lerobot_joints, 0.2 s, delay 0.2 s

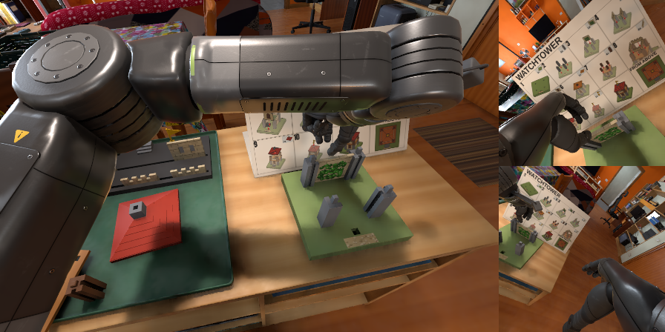R joints 150 81 -78 100 -79 104 -169, 429 -433 306, 0 0 -100, 98 22 0, 96, tips 15 -12 123, 21 106 124, 4 106 125, -13 107 122, -28 104 102. L joints 127 0 -92 84 69 -100 103, 579 -71 133, 5 1 -100, -93 -38 -5, 20, tips 15 -29 124, 24 -64 126, 7 -64 125, -10 -39 61, -22 -40 54. Torso joints 88. Base. Camera 250 12 421, 65 16 -74, 17 -98 -6
{"right_j1.pos": 150.0, "right_j2.pos": 81.3, "right_j3.pos": -77.8, "right_j4.pos": 100.0, "right_j5.pos": -79.0, "right_j6.pos": 103.5, "right_j7.pos": -169.1, "right_grip.pos": 100, "right_thumb_x.pos": 15.0, "right_thumb_y.pos": -12.1, "right_thumb_z.pos": 123.1, "right_index_x.pos": 21.1, "right_index_y.pos": 105.6, "right_index_z.pos": 124.2, "right_middle_x.pos": 4.0, "right_middle_y.pos": 106.3, "right_middle_z.pos": 125.3, "right_ring_x.pos": -12.5, "right_ring_y.pos": 106.7, "right_ring_z.pos": 121.6, "right_little_x.pos": -28.1, "right_little_y.pos": 104.4, "right_little_z.pos": 102.2, "left_j1.pos": 127.2, "left_j2.pos": 0.0, "left_j3.pos": -92.3, "left_j4.pos": 84.5, "left_j5.pos": 69.3, "left_j6.pos": -99.5, "left_j7.pos": 103.1, "left_grip.pos": 21, "left_thumb_x.pos": 15.0, "left_thumb_y.pos": -29.2, "left_thumb_z.pos": 124.4, "left_index_x.pos": 24.0, "left_index_y.pos": -64.2, "left_index_z.pos": 125.8, "left_middle_x.pos": 6.6, "left_middle_y.pos": -64.2, "left_middle_z.pos": 125.4, "left_ring_x.pos": -9.7, "left_ring_y.pos": -38.9, "left_ring_z.pos": 61.2, "left_little_x.pos": -21.9, "left_little_y.pos": -40.4, "left_little_z.pos": 54.4, "t1.pos": 88.3, "forward.pos": 0.0, "left.pos": 0.0, "turn_left.pos": 0.0}

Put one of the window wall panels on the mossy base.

{"right_j1.pos": 150.2, "right_j2.pos": 81.2, "right_j3.pos": -77.7, "right_j4.pos": 99.9, "right_j5.pos": -79.0, "right_j6.pos": 103.7, "right_j7.pos": -169.1, "right_grip.pos": 100, "right_thumb_x.pos": 14.9, "right_thumb_y.pos": -12.0, "right_thumb_z.pos": 123.1, "right_index_x.pos": 21.1, "right_index_y.pos": 105.6, "right_index_z.pos": 124.3, "right_middle_x.pos": 3.9, "right_middle_y.pos": 106.3, "right_middle_z.pos": 125.3, "right_ring_x.pos": -12.6, "right_ring_y.pos": 106.7, "right_ring_z.pos": 121.6, "right_little_x.pos": -28.2, "right_little_y.pos": 104.3, "right_little_z.pos": 102.2, "left_j1.pos": 128.7, "left_j2.pos": 15.9, "left_j3.pos": -92.4, "left_j4.pos": 96.0, "left_j5.pos": 70.4, "left_j6.pos": -97.6, "left_j7.pos": 98.4, "left_grip.pos": 22, "left_thumb_x.pos": 15.1, "left_thumb_y.pos": -29.0, "left_thumb_z.pos": 124.4, "left_index_x.pos": 24.0, "left_index_y.pos": -64.9, "left_index_z.pos": 125.8, "left_middle_x.pos": 6.5, "left_middle_y.pos": -64.9, "left_middle_z.pos": 125.4, "left_ring_x.pos": -9.7, "left_ring_y.pos": -39.2, "left_ring_z.pos": 64.5, "left_little_x.pos": -20.9, "left_little_y.pos": -39.7, "left_little_z.pos": 58.4, "t1.pos": 87.5, "forward.pos": -0.2, "left.pos": 0.0, "turn_left.pos": 0.0}
